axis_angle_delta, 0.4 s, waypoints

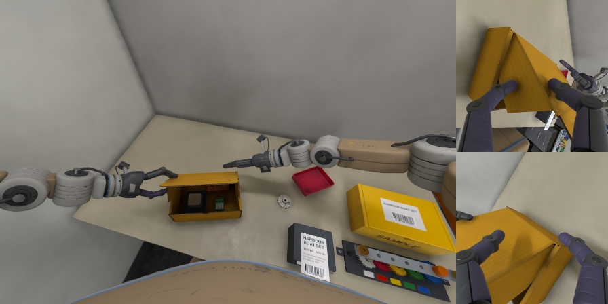R 441 -22 133, 16 83 -53, 47 -54 -70, 79, tips 0 -48 146, 0 47 147. L 355 194 159, 38 -67 -64, 39 -52 76, 44, tips 0 31 146, 0 -29 147. Base. Head 0 52. Camera 92 1 661, 62 0 -79, 0 -100 0

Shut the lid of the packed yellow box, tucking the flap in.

right position: -0.8 1.7 -2.8; rotation: -0.05 -0.68 0.73 7.5; gripper: 8.0; thumb: 0.0 0.0 0.0; index: 0.0 0.0 0.0
left position: -3.4 3.8 2.2; rotation: 0.00 0.94 -0.33 8.0; gripper: 5.0; thumb: 0.0 0.2 0.0; index: 0.0 -0.3 0.0
base: 0.0 0.0 0.0
